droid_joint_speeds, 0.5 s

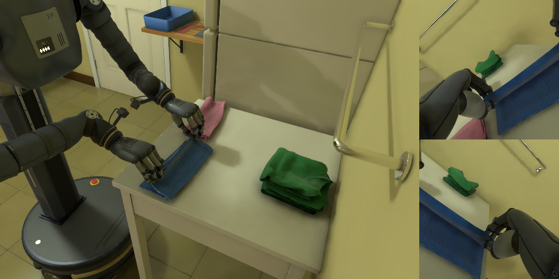R joints 52 44 -90 122 -15 -81 95, 520 -142 854, 48 -4 -88, 87 -5 48, 2, tips 16 42 122, 20 60 125, 4 60 125, -12 55 121, -27 57 109. L joints 16 23 -42 114 -13 -56 43, 546 60 851, 47 -11 -88, -85 20 -48, 1, tips 16 -42 122, 21 -59 125, 4 -58 125, -13 -53 122, -28 -55 109. Torso joints 685. Base. Camera 833 -635 1422, -25 75 -61, 94 34 4

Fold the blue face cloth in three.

[-0.15, -0.03, -0.08, -0.04, -0.34, -0.06, 0.14, 1.00, 0.000, 0.000, 0.000, 0.000, 0.000, 0.000, 0.000, 0.000, 0.000, 0.000, 0.000, 0.000, 0.000, 0.000, 0.000, -0.21, 0.00, 0.02, -0.01, -0.32, 0.23, 0.15, 1.00, 0.000, 0.000, 0.000, 0.000, 0.000, 0.000, 0.000, 0.000, 0.000, 0.000, 0.000, 0.000, 0.000, 0.000, 0.000, 0.000, 0.000, 0.000, 0.000]
